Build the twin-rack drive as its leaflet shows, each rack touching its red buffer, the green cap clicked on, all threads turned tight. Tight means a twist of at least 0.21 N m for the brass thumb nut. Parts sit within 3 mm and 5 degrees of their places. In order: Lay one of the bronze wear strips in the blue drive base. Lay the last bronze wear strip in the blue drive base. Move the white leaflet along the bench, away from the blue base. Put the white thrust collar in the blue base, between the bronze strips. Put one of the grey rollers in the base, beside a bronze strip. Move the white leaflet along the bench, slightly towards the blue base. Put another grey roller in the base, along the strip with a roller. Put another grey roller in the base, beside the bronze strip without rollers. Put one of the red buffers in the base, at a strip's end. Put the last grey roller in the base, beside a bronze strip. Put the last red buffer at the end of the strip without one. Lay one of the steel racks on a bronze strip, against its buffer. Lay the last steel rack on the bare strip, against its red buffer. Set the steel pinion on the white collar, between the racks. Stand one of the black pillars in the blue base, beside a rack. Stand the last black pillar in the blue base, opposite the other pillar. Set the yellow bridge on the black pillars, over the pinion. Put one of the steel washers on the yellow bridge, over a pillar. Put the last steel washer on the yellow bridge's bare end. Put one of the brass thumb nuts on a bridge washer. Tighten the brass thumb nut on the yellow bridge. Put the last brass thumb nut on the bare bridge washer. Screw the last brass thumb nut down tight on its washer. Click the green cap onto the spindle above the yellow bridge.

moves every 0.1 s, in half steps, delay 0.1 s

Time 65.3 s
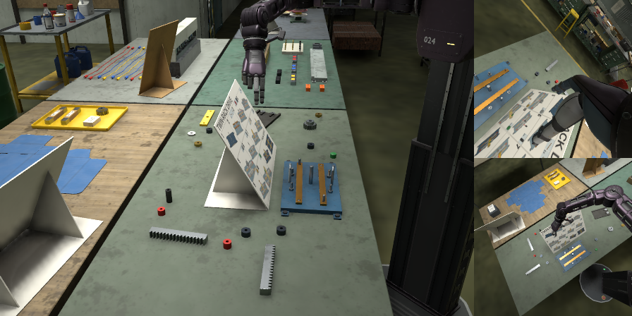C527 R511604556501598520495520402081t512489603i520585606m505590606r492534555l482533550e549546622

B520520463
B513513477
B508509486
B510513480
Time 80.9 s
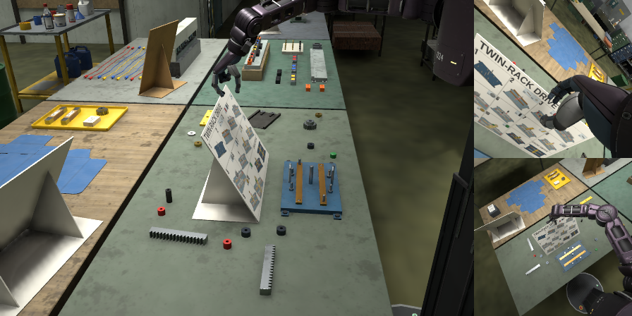C527 R490605560521598498403521513032t513517604i520562605m505561605r491534556l482533550e562544590

hold
hold
R503496510499502502500
R501492524500504503500
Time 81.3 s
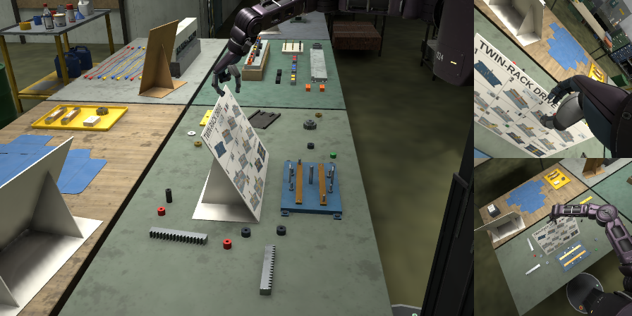C527 R490605561521598497403521514032t513517604i520562605m505561605r491534556l482533550e562544591

R503488551502508507500
R505482578501512511500
R508478603503516515500e540490559
R507474617505518517500e541490558
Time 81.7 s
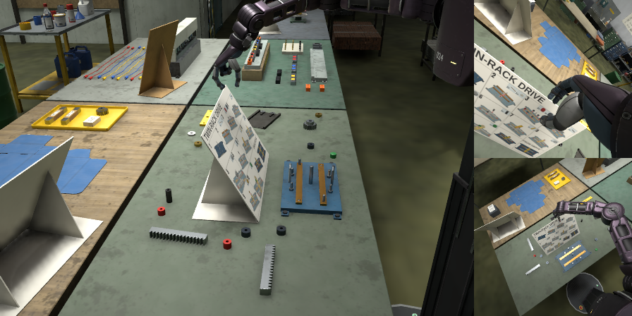C527 R490603576514599497403514521032t513517604i520562605m505561605r491534556l482533550e568543600

R506474625505520517500e543492555
R506474625505520517500
R507474627506520518500
R507474627508520516500
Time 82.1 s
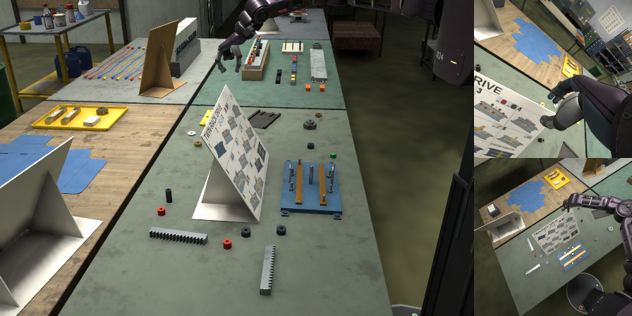C527 R490598601502600499406502535032t513517604i520562605m505561605r491534556l482533550e577542610

R508474626508522516500
R505474626508522516500
R506474625509520517500e521500519
R504474621510518516500e514500511
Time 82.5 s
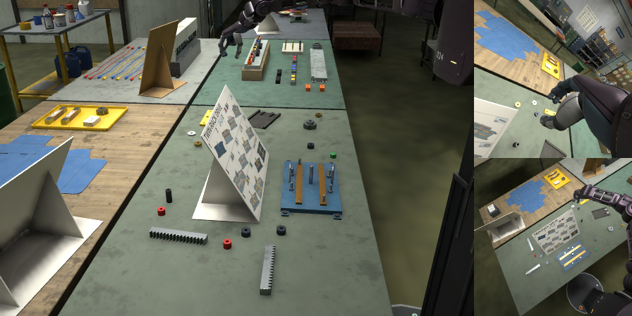C527 R490593624493600503412492546032t513517604i520562605m505561605r491534556l482533550e582543614

R506474612510518513500e506500505
R504480592509516512500
R504486567505512509500
R502490540505508507500
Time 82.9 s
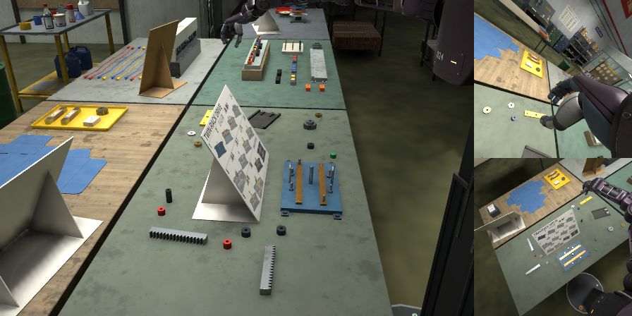C527 R491589647484598511419481556032t513517604i520562605m505561605r491534556l482533550e583543616

R503494515
R503496502
hold
R502498497
